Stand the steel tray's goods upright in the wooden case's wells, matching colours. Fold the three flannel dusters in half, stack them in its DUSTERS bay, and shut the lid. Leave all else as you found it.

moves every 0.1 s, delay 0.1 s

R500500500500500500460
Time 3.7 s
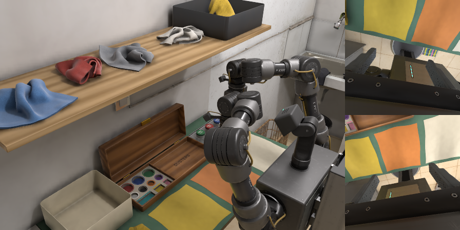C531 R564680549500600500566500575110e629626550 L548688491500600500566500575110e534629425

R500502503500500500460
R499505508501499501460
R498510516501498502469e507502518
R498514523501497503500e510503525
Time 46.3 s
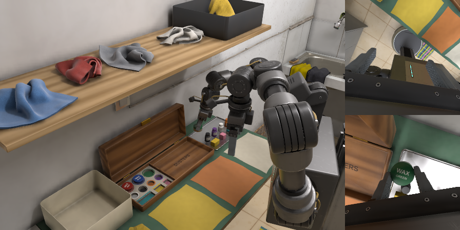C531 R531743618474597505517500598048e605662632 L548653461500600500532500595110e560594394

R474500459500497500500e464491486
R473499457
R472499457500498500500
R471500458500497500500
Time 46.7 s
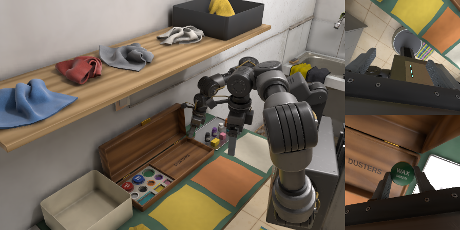C531 R519743600474597504514500599048e589659625 L548653461500600500532500595110e560594394

R471500460500497500500
R469500460e462495474
R468500461499498500500e463496472
R467499462500497500500e464498470
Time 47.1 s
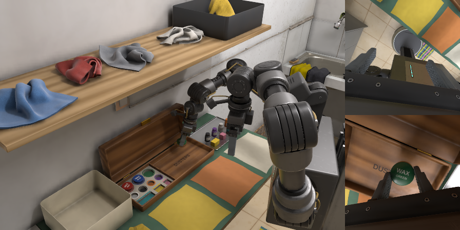C531 R506743583475597503511500599048e572658613 L548653461500600500532500595110e560594394

R467499463500497501500e465501468
R465500463500498501500e467500466
R464500465500498500500
R464499466500498500500
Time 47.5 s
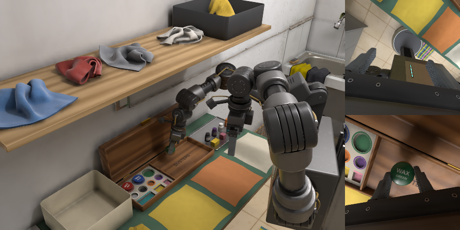C531 R491743567475597502507500600048e557658598 L548653461500600500532500595110e560594394

R464499466500497501500
R465500468
R469500472500498501500
R474501475
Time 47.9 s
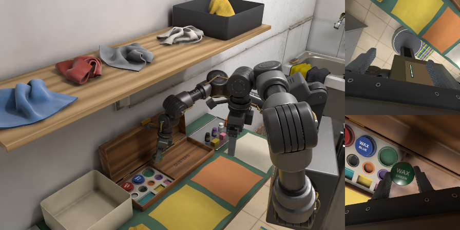C531 R477743553475597501504500600048e546660582 L548653461500600500532500595110e560594394

R478504480500498501500
R485508487e489505477
R491512493
R496513496500500500500
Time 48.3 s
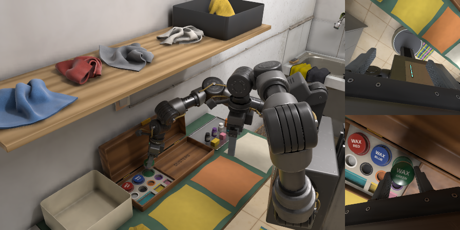C531 R470746547474597500502500600048e542663572 L548653461500600500532500595110e560594394

R499511499
R500506500
hold
hold
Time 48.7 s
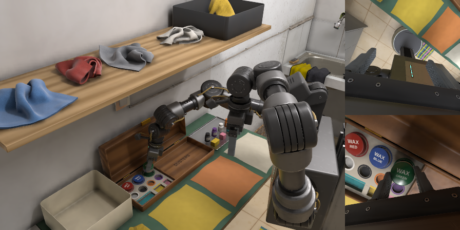C531 R469749547474597500502500600048e541665571 L548653461500600500532500595110e560594394

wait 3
R501500501
hold
R500499500
hold
